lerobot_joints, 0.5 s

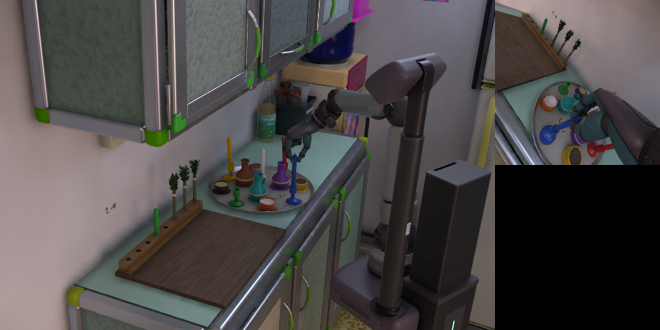R joints 28 10 12 93 38 63 -81, 515 -21 166, 5 2 -100, 64 77 5, 5, tips 16 39 124, 24 58 125, 6 60 125, -10 43 56, -22 42 51. Torso joints 549. Base. Camera -867 1236 976, 72 -55 -41, -60 -80 3
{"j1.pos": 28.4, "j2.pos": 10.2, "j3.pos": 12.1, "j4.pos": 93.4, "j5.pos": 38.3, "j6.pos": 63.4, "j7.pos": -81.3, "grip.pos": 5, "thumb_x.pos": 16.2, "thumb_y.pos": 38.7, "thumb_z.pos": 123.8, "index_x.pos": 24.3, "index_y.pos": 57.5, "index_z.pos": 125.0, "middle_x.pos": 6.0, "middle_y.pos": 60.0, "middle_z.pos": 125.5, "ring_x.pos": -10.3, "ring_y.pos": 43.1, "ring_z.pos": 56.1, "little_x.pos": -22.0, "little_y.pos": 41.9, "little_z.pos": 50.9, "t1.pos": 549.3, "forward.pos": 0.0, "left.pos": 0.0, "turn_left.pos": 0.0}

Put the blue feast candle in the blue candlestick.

{"j1.pos": 28.4, "j2.pos": 10.3, "j3.pos": 12.1, "j4.pos": 93.6, "j5.pos": 38.4, "j6.pos": 63.2, "j7.pos": -81.5, "grip.pos": 0, "thumb_x.pos": 16.9, "thumb_y.pos": 51.3, "thumb_z.pos": 119.1, "index_x.pos": 22.9, "index_y.pos": 51.5, "index_z.pos": 123.0, "middle_x.pos": 5.8, "middle_y.pos": 53.7, "middle_z.pos": 123.0, "ring_x.pos": -10.8, "ring_y.pos": 42.8, "ring_z.pos": 55.5, "little_x.pos": -21.6, "little_y.pos": 41.8, "little_z.pos": 50.9, "t1.pos": 549.3, "forward.pos": 0.0, "left.pos": 0.0, "turn_left.pos": 0.0}
